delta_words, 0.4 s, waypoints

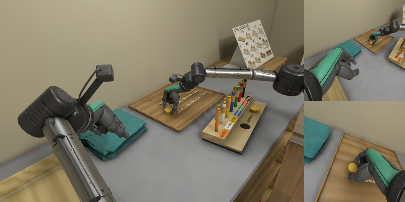R 44 460 756, -22 97 -15, -55 1 84, 23, tips 15 20 124, 15 73 125, 7 43 74, -10 40 66, -21 39 60. L -95 296 397, 53 82 23, 38 1 -92, 8, tips 15 -31 124, 16 -63 125, 6 -44 74, -10 -40 66, -22 -39 60. Base. Camera 489, -3 48 88, 100 7 0

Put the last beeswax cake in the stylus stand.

R right 0 close 5t500505500i500495500m500500500r500500500l500500500 L right 0 close 1t500500500i500500500m500500499r500500500l501500500 B500500500
